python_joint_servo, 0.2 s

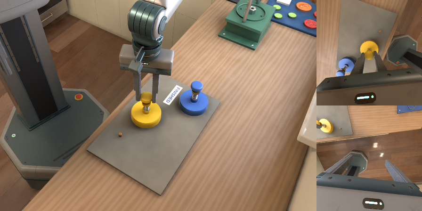R joints 113 49 -86 115 -66 103 -111, 496 -250 1172, 0 0 -100, 0 -100 0, 128. L joints 95 27 -96 97 -86 86 -161, 617 105 969, 0 0 -100, -77 -64 0, 34. Torso joints 705. Camera 1029 -265 1624, -44 44 -78, 68 73 4
right.servo_j([1.980, 0.859, -1.494, 2.010, -1.158, 1.797, -1.932])
right.gripper.move(0.128)
left.servo_j([1.664, 0.478, -1.683, 1.695, -1.500, 1.492, -2.814])
left.gripper.move(0.034)
torso.move(0.705)

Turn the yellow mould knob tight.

right.servo_j([1.980, 0.858, -1.494, 2.008, -1.157, 1.798, -1.933])
left.servo_j([1.660, 0.477, -1.684, 1.695, -1.502, 1.490, -2.816])
left.gripper.move(0.025)
